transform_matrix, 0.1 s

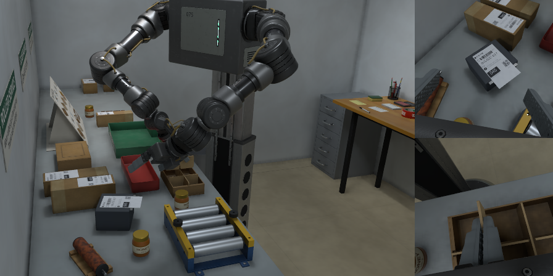R 248 27 901, -49 31 -82, 54 84 0, 2. L 631 194 1044, 12 -74 -66, -96 9 -27, 110. Base. Camera 1436 1001 1570, -75 -55 -35, -60 80 4
right matrix: -0.687 0.539 -0.488 0.248 0.441 0.842 0.310 0.027 0.578 -0.002 -0.816 0.901; gripper: 0.002
left matrix: -0.254 -0.960 0.119 0.631 -0.670 0.085 -0.738 0.194 0.698 -0.267 -0.664 1.044; gripper: 0.110
base: 0.000 0.000 0.000

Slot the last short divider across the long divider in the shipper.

right matrix: -0.688 0.539 -0.486 0.248 0.442 0.842 0.310 0.027 0.576 -0.002 -0.817 0.888; gripper: 0.000
